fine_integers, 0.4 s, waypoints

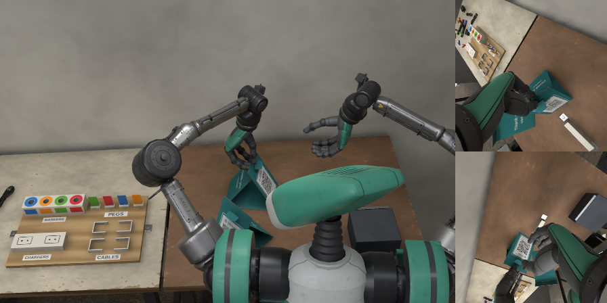R 540 26 220, 11 89 -44, -4 -43 -90, 41, tips 15 19 124, 21 75 125, 4 75 125, -12 75 122, -28 77 109. L 511 202 150, -17 -39 -90, -11 -90 41, 0, tips 15 -37 125, 22 -49 125, 4 -50 123, -13 -49 122, -28 -48 109. Base. Camera -584 77 1247, 71 12 -69, 11 -99 -7
54047,2620,22022,-20192,1088,-919,4113,1483,1883,12433,2149,7486,12511,386,7506,12542,-1242,7533,12191,-2759,7740,10933,51140,20168,14954,27096,-2017,-1948,0,1540,-3678,12456,2162,-4944,12532,377,-5004,12336,-1298,-4859,12242,-2779,-4849,10935,0,0,0

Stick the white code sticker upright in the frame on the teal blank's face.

54066,2626,22030,-20193,1087,-919,4122,1495,1873,12434,2146,7457,12509,389,7513,12538,-1238,7500,12186,-2754,7759,10932,51376,20521,15674,27050,-2026,-1967,699,1531,-3242,12419,2260,-5724,12624,376,-5598,12384,-1293,-5452,12231,-2771,-5498,10929,-1,3,2
